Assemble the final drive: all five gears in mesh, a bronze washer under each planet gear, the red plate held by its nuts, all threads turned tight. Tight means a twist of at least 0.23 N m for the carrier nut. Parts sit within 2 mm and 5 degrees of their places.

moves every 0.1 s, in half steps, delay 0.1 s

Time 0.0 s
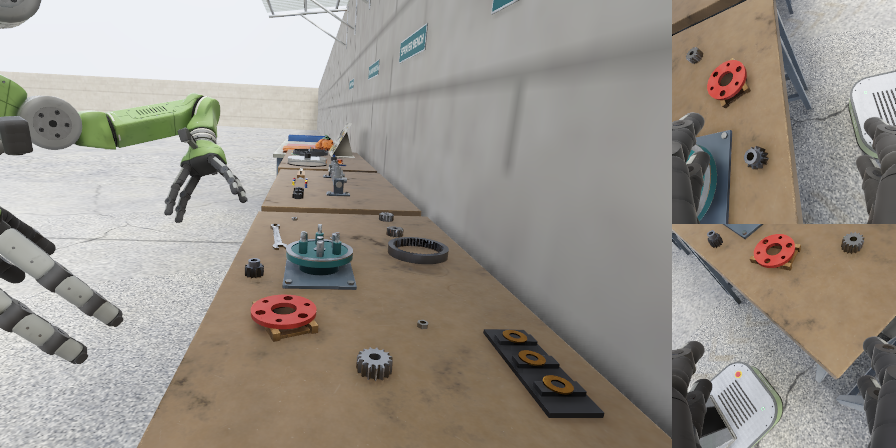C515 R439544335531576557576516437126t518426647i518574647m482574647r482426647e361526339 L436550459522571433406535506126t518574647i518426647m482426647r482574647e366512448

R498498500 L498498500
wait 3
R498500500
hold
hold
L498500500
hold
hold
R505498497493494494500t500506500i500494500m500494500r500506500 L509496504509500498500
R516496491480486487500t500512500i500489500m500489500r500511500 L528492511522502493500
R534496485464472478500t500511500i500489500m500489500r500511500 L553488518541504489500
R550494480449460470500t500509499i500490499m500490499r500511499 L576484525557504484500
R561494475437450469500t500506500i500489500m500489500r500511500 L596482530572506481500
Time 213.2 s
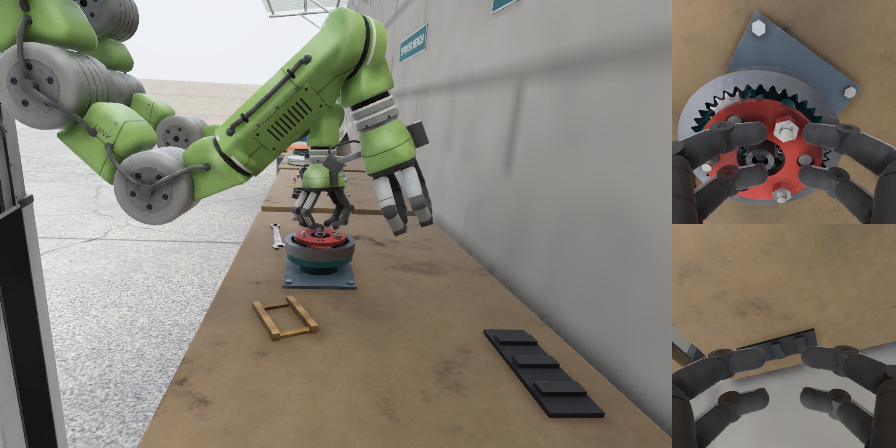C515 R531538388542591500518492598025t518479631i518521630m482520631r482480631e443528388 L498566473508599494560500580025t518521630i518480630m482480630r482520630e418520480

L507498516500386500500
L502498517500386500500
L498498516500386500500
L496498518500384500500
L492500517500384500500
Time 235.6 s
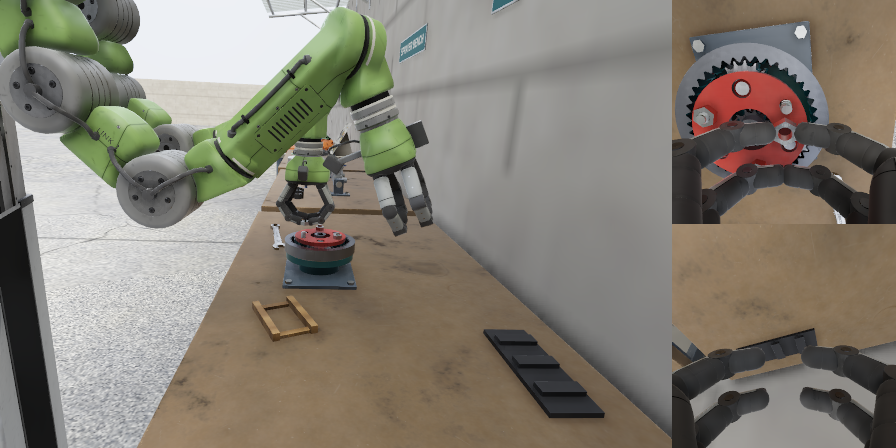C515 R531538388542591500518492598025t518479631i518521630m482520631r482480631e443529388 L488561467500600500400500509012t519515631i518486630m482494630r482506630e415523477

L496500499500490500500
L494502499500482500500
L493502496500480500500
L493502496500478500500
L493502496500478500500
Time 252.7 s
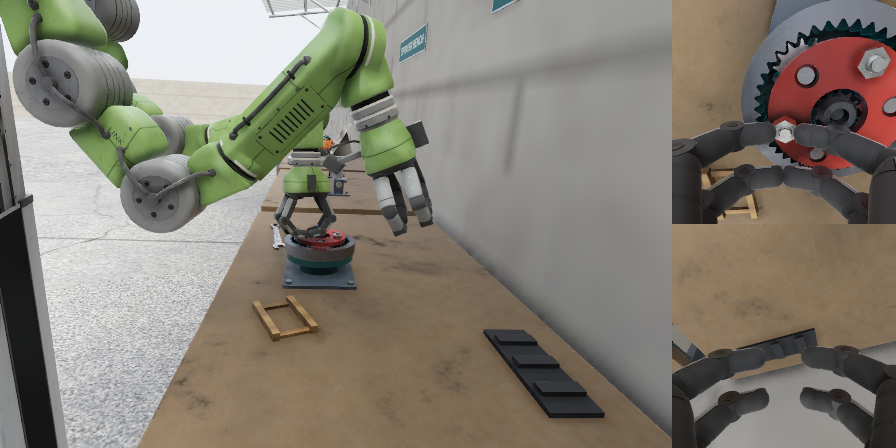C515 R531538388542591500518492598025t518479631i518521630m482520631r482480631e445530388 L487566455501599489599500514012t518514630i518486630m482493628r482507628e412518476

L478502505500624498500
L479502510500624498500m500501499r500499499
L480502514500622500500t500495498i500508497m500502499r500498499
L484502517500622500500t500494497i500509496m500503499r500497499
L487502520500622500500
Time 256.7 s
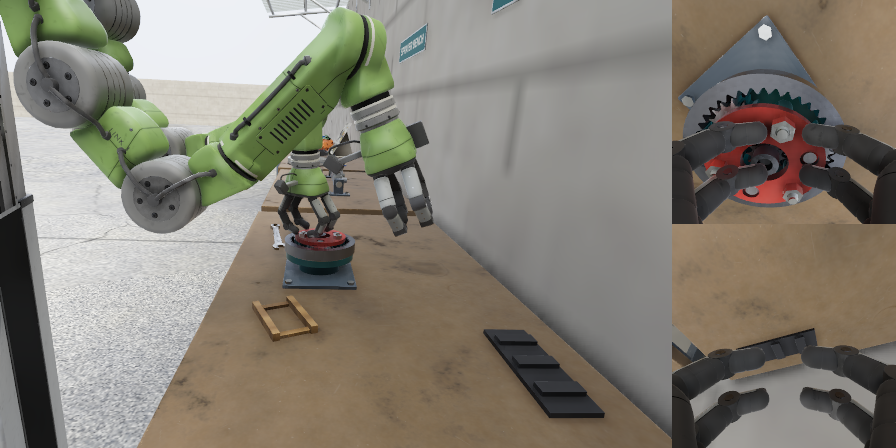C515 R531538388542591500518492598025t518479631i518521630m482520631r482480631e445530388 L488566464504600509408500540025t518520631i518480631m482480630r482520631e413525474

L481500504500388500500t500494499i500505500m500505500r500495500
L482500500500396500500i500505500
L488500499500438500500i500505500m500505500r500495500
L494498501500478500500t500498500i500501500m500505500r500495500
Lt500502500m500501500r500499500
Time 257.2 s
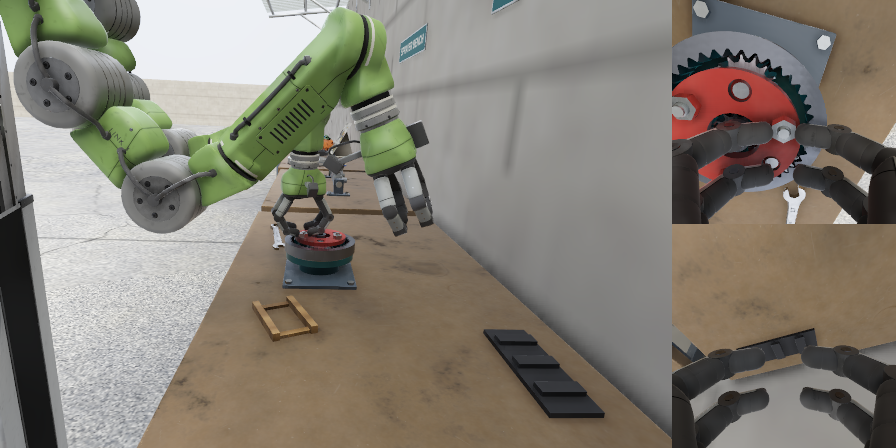C515 R531538388542591500518492598025t518479631i518521630m482520631r482480631e445530388 L485566465498600509404500472014t518515630i518484631m482486630r482514631e414526474

Lt500499499i500506497m500504498r500496498
L500500502500512500500t500496497i500511494m500507495r500492495
L506500501500552500500t500494496i500513493m500510494r500490494
L510498500500592500500m500507496
Re502502500 L513498499500610500500t501492497i500513494m500506498r500494498e491490502
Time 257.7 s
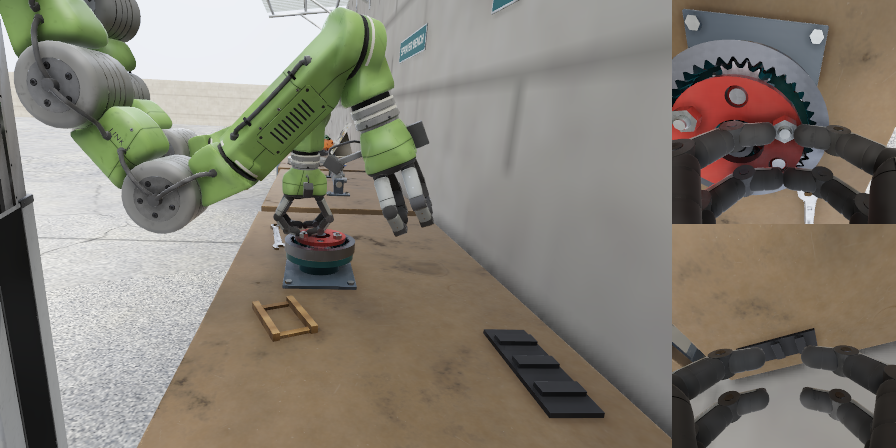C515 R531539388542591500518492598025t518479631i518521630m482520631r482480631e445530388 L487566465501600510400500506012t518514629i518486630m482493626r482506626e414526474

L512498494500614498500
Re498494500 L510498492498616498500i500514494e493500503
L509500490498616500500i500514493
L505500487500616500500t499494497i500513493m500504499r500496498
L502500484500616498500t499496498i500512494m500502500r500498499
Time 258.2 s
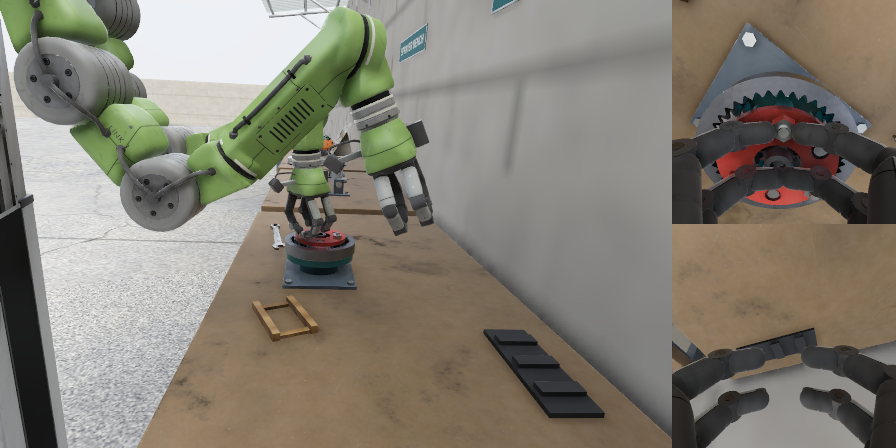C515 R531538388542591500518492598025t518479631i518521630m482520631r482480631e444530388 L491566462509600504454501589011t519513630i518486631m482494627r482506627e412524475

L498500483500616498500t500497498i500510495m500501500r500499500
L495500485500616498500t500497499i500508496m500499501r500501500
L491502486500614498500t500497499i500507497
L489502487500614500500t500498499i500506497m500499501r500501501
L486502489500616500500m500499500
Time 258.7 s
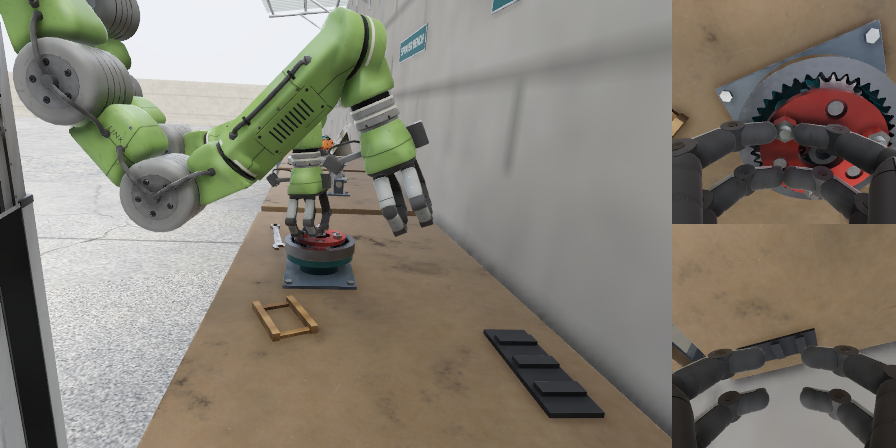C515 R531538388542591500518492598025t518479631i518521630m482520631r482480631e444530388 L490566457508599493562500578011t518514630i518486631m482493628r482508628e411523475

L483502492498616500500
L480502496498614500500t500497499
L480502498500614498500t500496498i500507496m500502499r500498498
L479502501500616498500t500495498i500508496r500497498
L479500503500616500500i500509496m500503499
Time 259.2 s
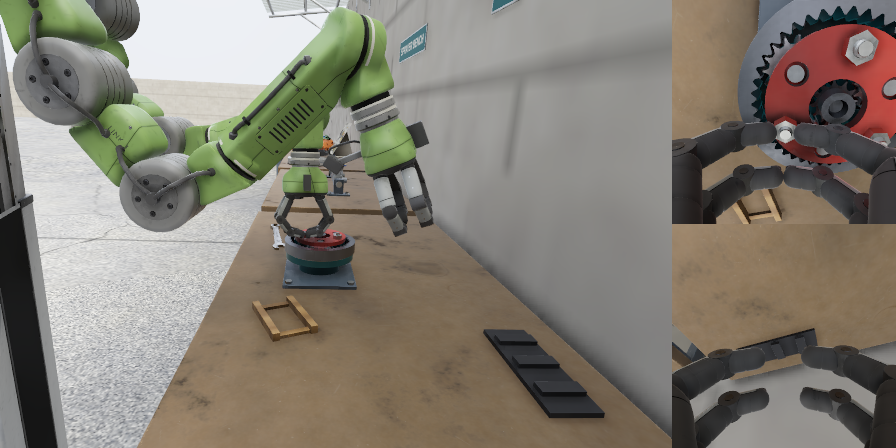C515 R531538388542591500518492598025t518479631i518521630m482520631r482480631e444530388 L486566455500599489600499496011t518514630i518487630m482493628r482507628e412519476

L480500508500614500500
L481500510500614500500t500495497
L485502513500614500500i501508496m500501499
L486502515498614500500i501507496r500499499
L490500516498614500500t500496498i501506497m500500499
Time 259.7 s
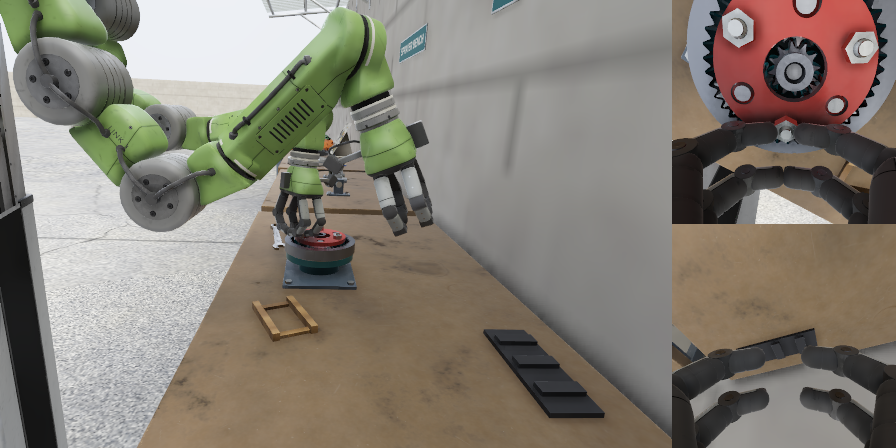C515 R531538388542591500518492598025t518479631i518521630m482520631r482480631e444530388 L483566458491599495547499412011t518515630i518487630m482493628r482507628e412512476

L492500519500614500500t500497499i500504498m500500501r500499500
L496500518500614498500t500499500i500501500m500501500r500499500
L498500516500602500500t500501500i500499500m500500501r500501500
Re502502500 L498500510500562500500t500502500i500499500m500499500r500502500e500472498
L497500505500524500500t500503500i500498500m500498500r500502500
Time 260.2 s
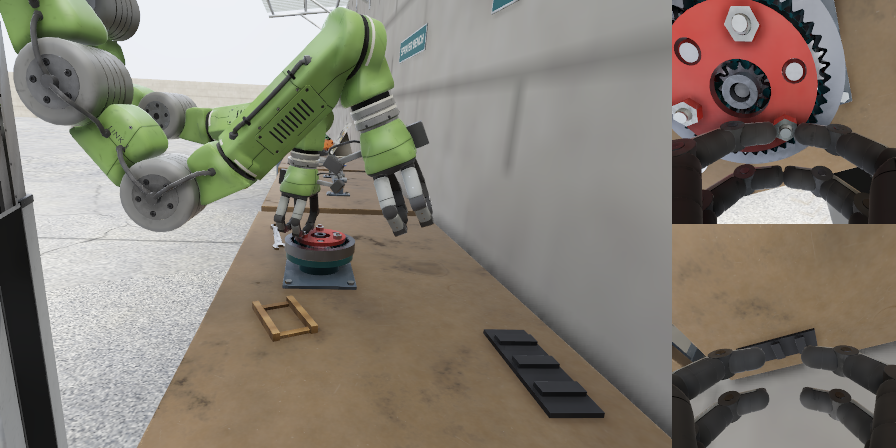C515 R531538388542591500518492598025t518479631i518521630m482520631r482480631e444530388 L482566462490599503461499408014t518516630i518486631m482493628r482508628e412506475

L498500502t500503500i500498500m500497500r500503500
Lt500505500i500494500m500491501r500509501
Lt500503500i500494500m500490501r500510501
Li500496500m500491502r500509502
hold
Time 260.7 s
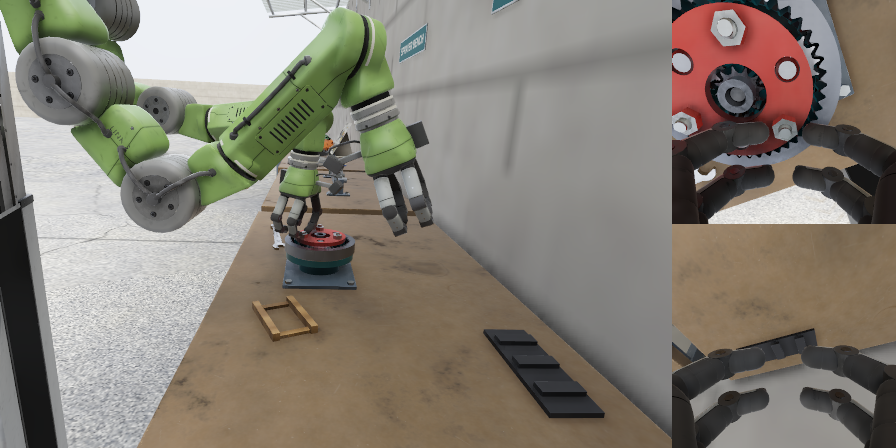C515 R531538388542591500518492598025t518479631i518521630m482520631r482480631e445530388 L482566462490599504459499409025t518521630i518480631m482483629r482518629e412505475

hold
L497498497500470500500
L496496491500426500500m500499500
L497496485500396500500
L500498484500386500500
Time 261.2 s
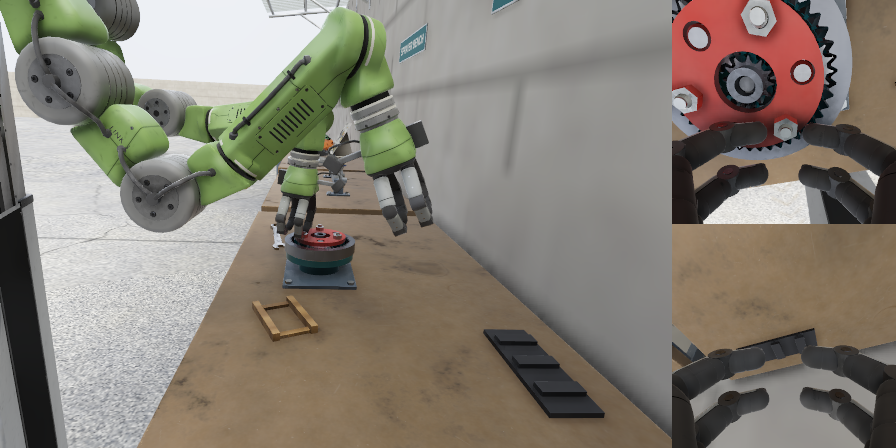C515 R531538388542591500518492598025t518479631i518521630m482520631r482480631e445530388 L482566460490599499503499400025t518521630i518480631m482480630r482520630e412507475

L501498486500384500500
L505498487500384500500
L509498488500386500500
L510500490500386502500
L513500495500386500500
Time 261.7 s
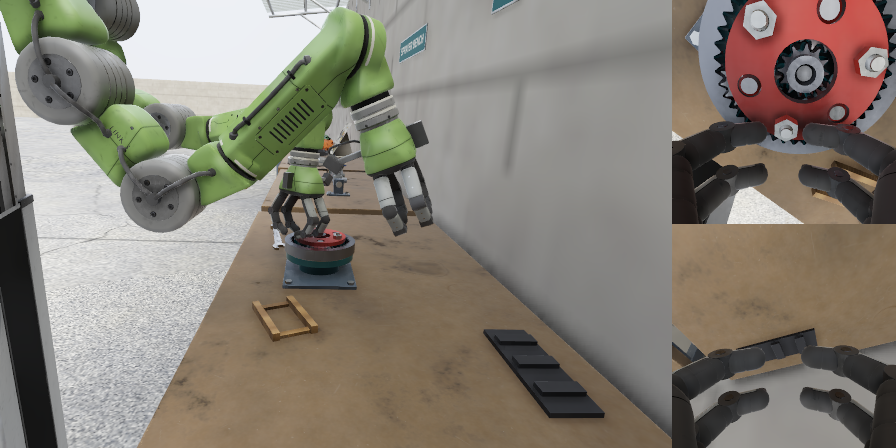C515 R531538388542591500518492598025t518479631i518521630m482520631r482480631e445530388 L484566456495599490588500453025t518521630i518480631m482480630r482520630e412514476

L515498497500386500500
L515498499498384500500
L514498503498386500500
L512500509500386502500
L512498511500384502500
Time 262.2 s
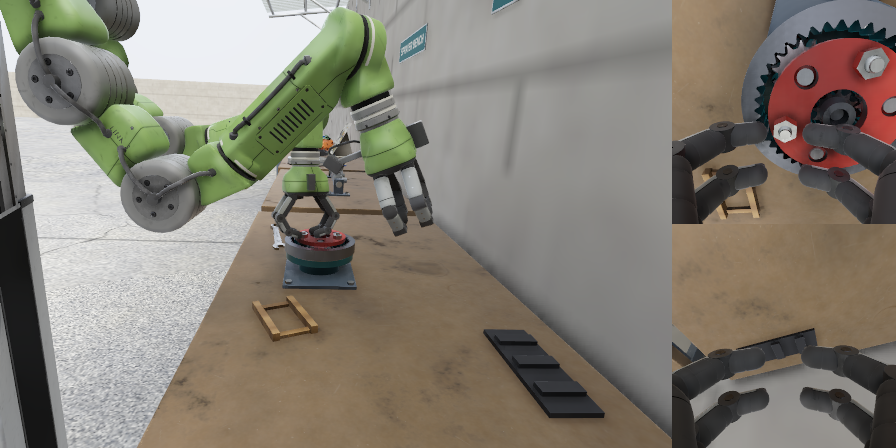C515 R531538388542591500518492598025t518479631i518521630m482520631r482480631e445530388 L489566456506599491579501561025t518521630i518480631m482480630r482520630e411521476

L509498512500384500500
L507500516500386500500
L502500517500386500500
L500498518500386500500
L496498518500386502500
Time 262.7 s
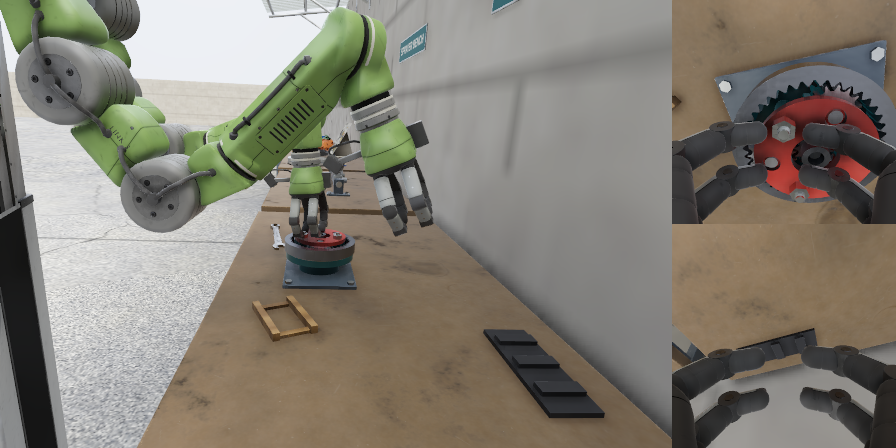C515 R531538388542591500518492598025t518479631i518521630m482520631r482480631e445530388 L491566461511599501486501599025t518521630i518480631m482480630r482520630e411524475

L492498517500384502500
L490498516500384500500
L486500515500386500500
L485500511500386502500
L482500508500386502500t500499500i500501500
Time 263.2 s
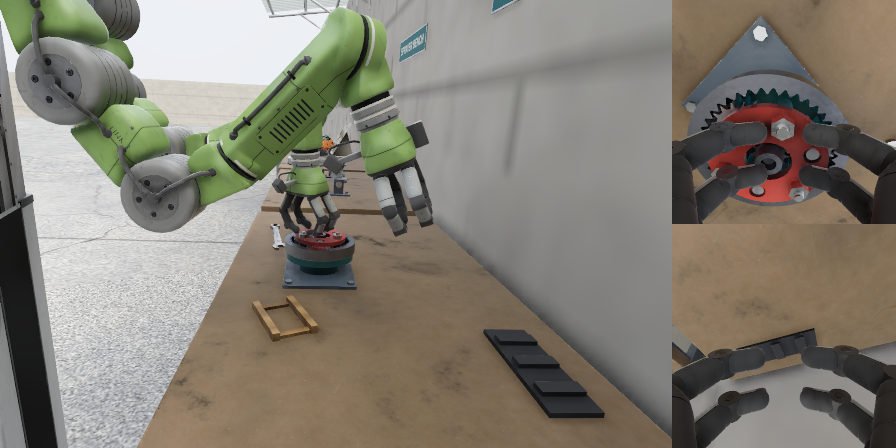C515 R531538388542591500518492598025t518479631i518521630m482520631r482480631e445530388 L489566464505600508412501547025t518521630i518480631m482480630r482520630e413525475

L481500504500386500500t500495500i500505500m500505500r500496500
L479500501500386500500t500495500
L485500501500414500500t500496500i500505500r500495500
L492500500500460502500t500497500i500505500m500505500r500495500
Li500504500m500505500r500495500
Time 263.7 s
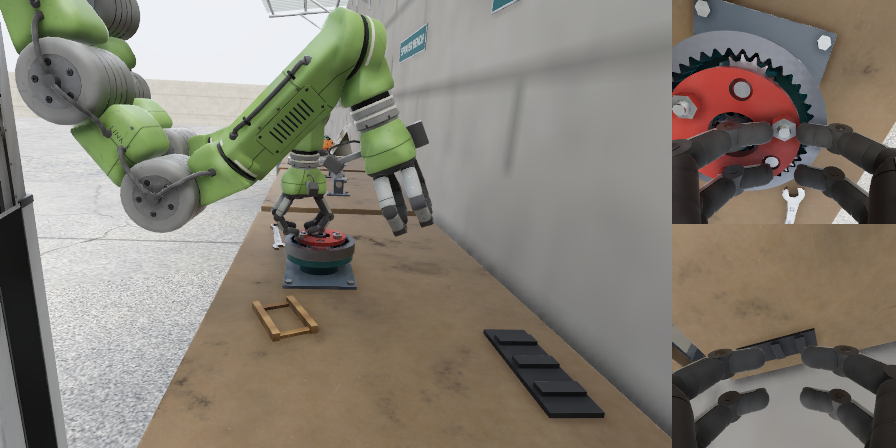C515 R531538388542591500518492598025t518479631i518521630m482520631r482480631e445530388 L485566464497600509405500469014t518515631i518485631m482485630r482515630e414526474

L498498502500500500500t500497500i500500499
Lt500500499i500503498m500501499r500499499
Lt500497498i500508496m500505497r500495497
L502500502500530500500
L508500502500574500500t500499499i500505498m500502499r500498499
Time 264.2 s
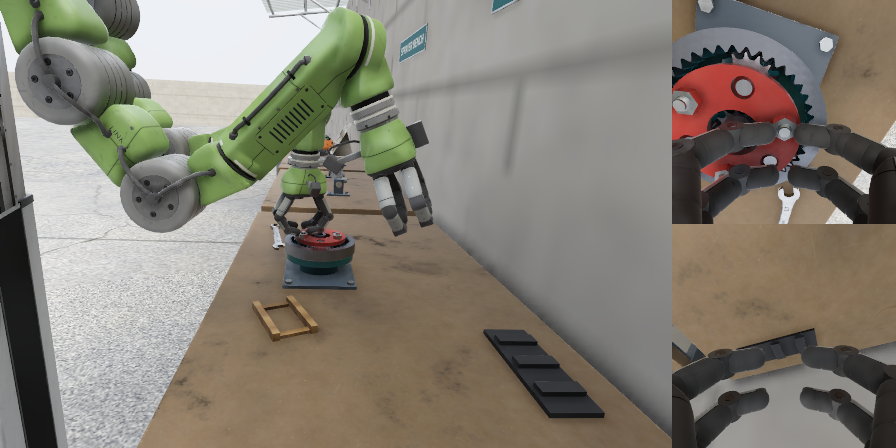C515 R531538388542591500518492598025t518479631i518521630m482520631r482480631e444530388 L486566465498600510402500483011t518514630i518486630m482492628r482508628e415525474

L510500500500602498500
L513500499500612498500
L512500494500614500500i500505498
L510500492500616500500t500498499i500506498
L507500489500616498500t500496499i500508497m500503499r500497499
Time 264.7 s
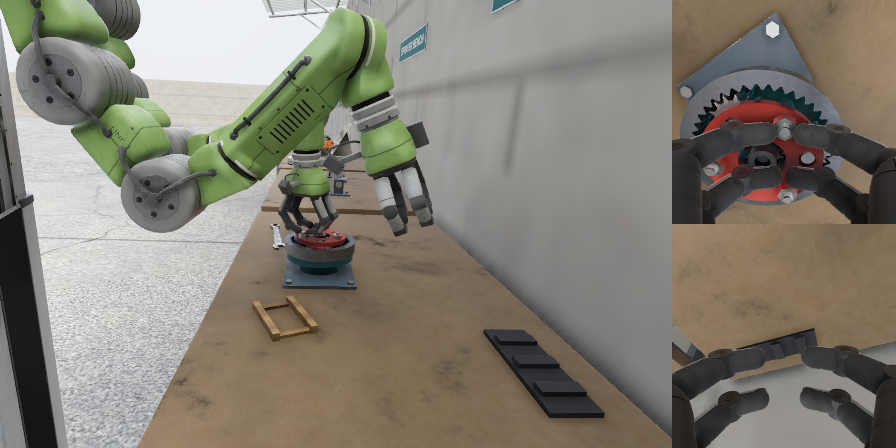C515 R531538388542591500518492598025t518479631i518521630m482520631r482480631e444530388 L490566463507600507426500567011t518514629i518486630m482491628r482509628e413525475

Re502502500 L505500487500614498500i500509497m500504499r500496499e491492504
Re504504501 L501500486500614498500t500495499i500510496r500496499e493488505
L497502485500614500500t500495498i500511495m500504499r500496499
L493502486500614500500t500494497i500512494m500504498r500496498
L491502486500614500500t500495497i500511494m500503498r500497498
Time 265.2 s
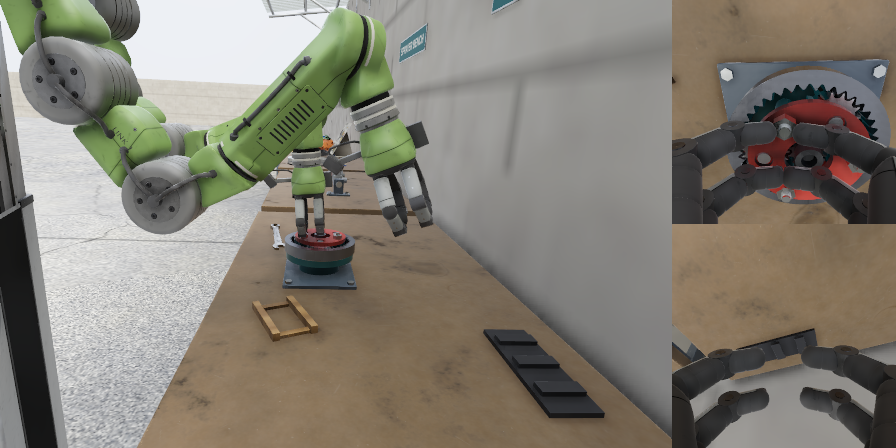C515 R531539388542591500518492598025t518479631i518521630m482520631r482480631e445531388 L491565458510599497529500596011t518513630i518486631m482494628r482506628e412523475

L487502487498614498500t500496498i500509496m500501500r500499500
L484502490498614498500t500497498i500507496m500499500r500501500
L483502492500614500500t500498499i500506497m500498501r500502501
L480502496500614500500i500505498m500498501r500502501
L480502499498614500500
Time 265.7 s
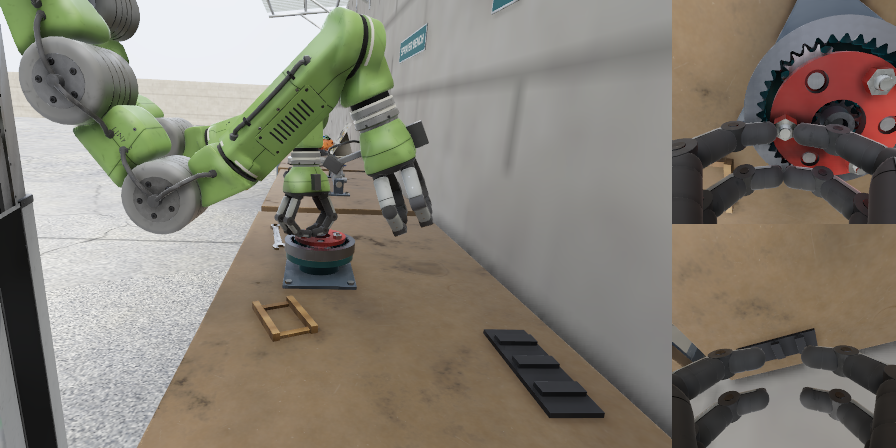C515 R531538388542591500518492598025t518479631i518521630m482520631r482480631e445531388 L488565455502599489597500524011t518514630i518487631m482492629r482508629e412519476

L479502501498614498500i500506498m500500499r500499500
L480502506500614498500t500497498i500506497m500501499
L482502508500614498500
L483502511500612500500t500496498i500507497m500502500r500499499
L485500513500612500500m500502499r500498499
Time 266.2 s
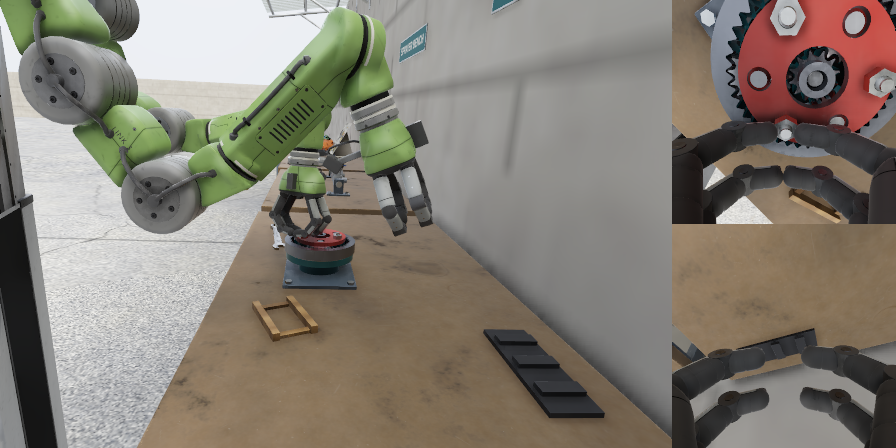C515 R531538388542591500518492598025t518479631i518521630m482520631r482480631e445531388 L484566456494599491577499437011t518515630i518487631m482492628r482507629e412514476

L486500515500614500500t500495498i500508496m500502499
Re502502500 L490500516500614500500e502468498
Re502504500 L493500513500584500500t500496498i500507496r500499499e502474498
L494500507500540500500i500507497m500501500
Lr500500499
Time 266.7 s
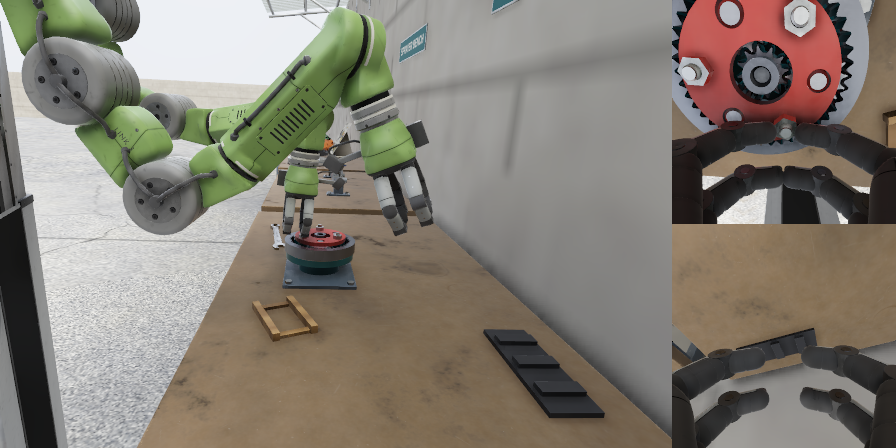C515 R531538388542591500518492598025t518479631i518521630m482520631r482480631e445531388 L482565460490599498509499400013t518515631i518486631m482493628r482507628e412508475

Li500507497m500500501
L498502502t500496498m500501500
Lt500498499i500503499m500500499r500499500
Lt500501500i500500501m500500499r500500501
Li500499500m500499500r500501500
Lt500502500i500498500m500498500r500502500
Lt500503500i500497500m500497500r500503500
